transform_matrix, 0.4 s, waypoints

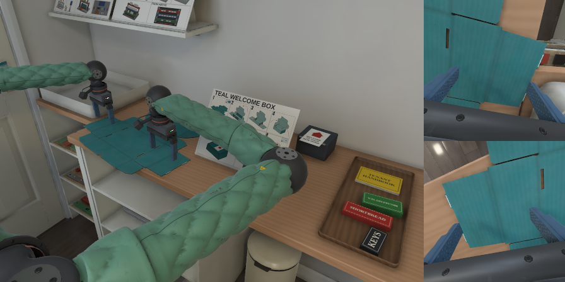R 729 60 44, 0 1 -100, 22 98 1, 110. L 818 453 45, 0 -1 -100, 22 98 -1, 110. Base. Camera -24 -576 661, 75 43 -51, 50 -87 1
right matrix: -0.975 0.220 0.002 0.729 0.220 0.975 0.012 0.060 0.001 0.012 -1.000 0.044; gripper: 0.110
left matrix: -0.975 0.220 -0.003 0.818 0.220 0.975 -0.009 0.453 0.001 -0.010 -1.000 0.045; gripper: 0.110
base: 0.000 0.000 0.000

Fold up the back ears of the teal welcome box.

right matrix: -0.975 0.221 -0.001 0.730 0.221 0.975 -0.006 0.062 0.000 -0.006 -1.000 0.011
left matrix: -0.975 0.220 0.006 0.818 0.220 0.975 0.006 0.452 -0.005 0.007 -1.000 0.012
